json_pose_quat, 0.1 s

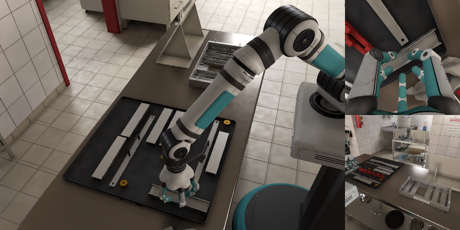R 484 399 50, 0 0 -100, 2 100 0, 50, tips 0 -33 147, 31 -10 146, 19 26 146, -19 27 147, -31 -10 147. Base. Camera 278 907 933, 27 -67 -69, -94 -34 -4
{"arm": {"position": [0.484, 0.399, 0.050], "rotation": [0.000, -0.008, -1.000, 0.000], "gripper": 0.050, "thumb": [0.000, -0.033, 0.147], "index": [0.031, -0.010, 0.146], "middle": [0.019, 0.026, 0.146], "ring": [-0.019, 0.027, 0.147], "little": [-0.031, -0.010, 0.147]}, "base": [0.000, 0.000, 0.000]}

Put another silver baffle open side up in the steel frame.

{"arm": {"position": [0.484, 0.398, 0.048], "ring": [-0.019, 0.026, 0.146]}}
